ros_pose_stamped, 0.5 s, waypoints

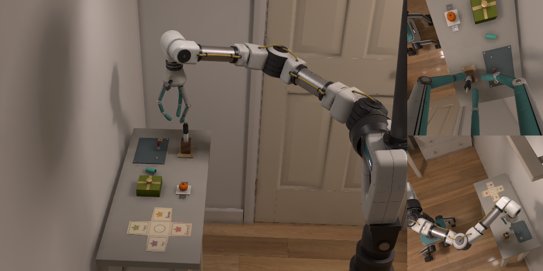R 677 -419 179, 0 0 -100, 71 -70 0, 35, tips 0 -29 200, 19 11 199, -19 11 200. Base. Camera 502 1375 1301, 3 -83 -56, -100 -4 0
pose: {position: {x: 0.6775, y: -0.4193, z: 0.1794}, orientation: {x: -0.922, y: -0.388, z: 0.000, w: 0.000}}
gripper: {position: 0.0355}
thumb: {thumb_x: 0.0000, thumb_y: -0.0287, thumb_z: 0.1997}
index: {index_x: 0.0189, index_y: 0.0108, index_z: 0.1991}
middle: {middle_x: -0.0188, middle_y: 0.0113, middle_z: 0.1996}
base: {forward: 0.0000, left: 0.0000, turn_left: 0.000}

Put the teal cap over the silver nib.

pose: {position: {x: 0.7112, y: -0.3879, z: 0.1494}, orientation: {x: -0.552, y: -0.834, z: -0.003, w: 0.000}}
gripper: {position: 0.0353}
thumb: {thumb_x: 0.0000, thumb_y: -0.0282, thumb_z: 0.1992}
index: {index_x: 0.0190, index_y: 0.0106, index_z: 0.1990}
middle: {middle_x: -0.0187, middle_y: 0.0113, middle_z: 0.1992}
base: {forward: -0.0007, left: 0.0006, turn_left: 0.000}
